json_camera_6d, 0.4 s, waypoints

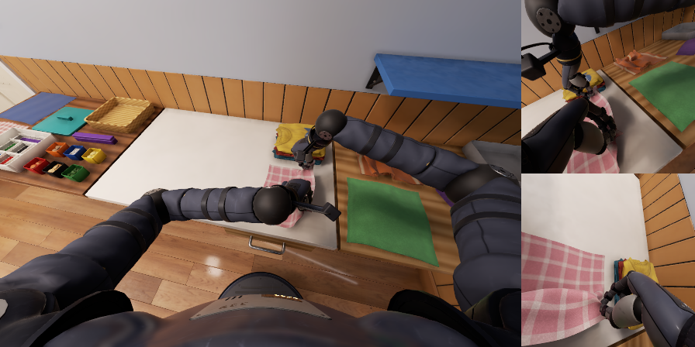R 163 -28 627, 35 63 70, -63 -40 67, 0, tips 18 42 123, 21 52 124, 6 45 62, -10 43 56, -22 42 51. L 132 95 516, 32 60 73, -33 79 -51, 0, tips 17 -45 122, 24 -56 125, 6 -51 123, -11 -43 56, -22 -42 51. Base. Head 0 53. Camera 1377, 0 -60 -80
{"right": {"position": [0.163, -0.028, 0.627], "rotation": [-0.697, 0.670, -0.255, -0.627, -0.397, 0.670], "gripper": 0.000, "thumb": [0.018, 0.042, 0.123], "index": [0.021, 0.052, 0.124], "middle": [0.006, 0.045, 0.062], "ring": [-0.010, 0.043, 0.056], "little": [-0.022, 0.042, 0.051]}, "left": {"position": [0.132, 0.095, 0.516], "rotation": [0.886, 0.081, -0.456, -0.334, 0.793, -0.510], "gripper": 0.000, "thumb": [0.017, -0.045, 0.122], "index": [0.024, -0.056, 0.125], "middle": [0.006, -0.051, 0.123], "ring": [-0.011, -0.043, 0.056], "little": [-0.022, -0.042, 0.051]}, "base": [0.000, 0.000, 0.000], "head": [-0.002, 0.931]}

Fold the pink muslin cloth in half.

{"right": {"position": [0.138, -0.037, 0.626], "rotation": [-0.668, 0.716, -0.202, -0.582, -0.333, 0.742], "gripper": 0.000, "thumb": [0.018, 0.056, 0.117], "index": [0.019, 0.038, 0.118], "middle": [0.006, 0.045, 0.063], "ring": [-0.010, 0.043, 0.056], "little": [-0.021, 0.041, 0.051]}, "left": {"position": [0.102, 0.087, 0.515], "rotation": [0.843, 0.011, -0.538, -0.330, 0.800, -0.501], "gripper": 0.000, "thumb": [0.018, -0.058, 0.116], "index": [0.022, -0.047, 0.122], "middle": [0.005, -0.045, 0.120], "ring": [-0.011, -0.043, 0.056], "little": [-0.022, -0.042, 0.051]}, "base": [0.000, 0.000, 0.000], "head": [-0.002, 0.931]}
